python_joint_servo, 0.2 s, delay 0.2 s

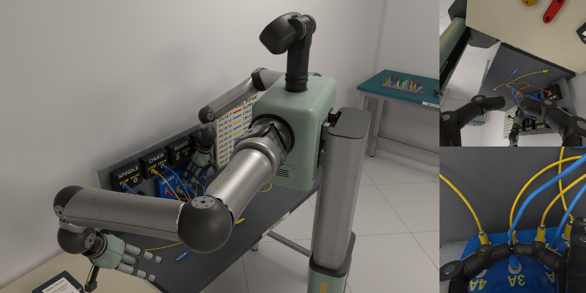R joints 77 47 -105 101 -60 -25 67, 531 -255 105, 23 -3 -97, 29 95 4, 1, tips 0 -11 129, 23 84 143, 0 7 132, -23 78 145. L joints 60 100 -63 98 -84 38 -84, 347 496 329, 5 -56 -83, 99 10 -1, 17, tips 0 18 129, 23 -103 129, 0 -16 131, -23 -103 129. Torso joints 871. Base. Camera -224 1082 1077, 38 -79 -47, -90 -43 -2
right.servo_j([1.343, 0.819, -1.832, 1.761, -1.047, -0.437, 1.178])
right.gripper.move(0.001)
right.move_thumb(0.000, -0.011, 0.129)
right.move_index(0.023, 0.084, 0.143)
right.move_middle(0.000, 0.007, 0.132)
right.move_ring(-0.023, 0.078, 0.145)
left.servo_j([1.054, 1.744, -1.105, 1.709, -1.457, 0.669, -1.460])
left.gripper.move(0.017)
left.move_thumb(0.000, 0.018, 0.129)
left.move_index(0.023, -0.103, 0.129)
left.move_middle(0.000, -0.016, 0.131)
left.move_ring(-0.023, -0.103, 0.129)
torso.move(0.871)
base.move(0.000, 0.000, 0.000)

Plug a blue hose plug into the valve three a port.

right.servo_j([1.341, 0.819, -1.831, 1.760, -1.048, -0.438, 1.176])
right.gripper.move(0.000)
right.move_thumb(0.000, -0.001, 0.123)
right.move_index(0.023, 0.088, 0.140)
right.move_middle(0.000, -0.009, 0.120)
right.move_ring(-0.023, 0.077, 0.145)
left.servo_j([1.053, 1.745, -1.106, 1.710, -1.457, 0.669, -1.460])
left.move_index(0.023, -0.102, 0.130)
left.move_middle(0.000, -0.017, 0.131)
